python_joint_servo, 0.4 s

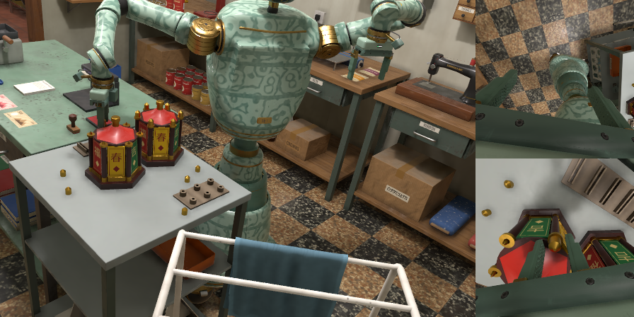R joints 71 125 -89 117 116 -78 -56, 173 -583 172, 1 0 -100, -94 35 -1, 32. L joints 147 54 -114 120 162 -114 99, 353 239 409, 1 0 -100, 0 -100 0, 110. Torso joints 369. Base. Camera 1551 -660 852, -80 33 -50, 31 94 13
right.servo_j([1.235, 2.182, -1.555, 2.042, 2.025, -1.355, -0.982])
right.gripper.move(0.032)
left.servo_j([2.571, 0.936, -1.981, 2.092, 2.831, -1.995, 1.723])
left.gripper.move(0.110)
torso.move(0.369)
base.move(0.000, 0.000, 0.000)

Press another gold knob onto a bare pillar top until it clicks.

right.servo_j([1.224, 2.198, -1.520, 2.046, 2.056, -1.381, -0.983])
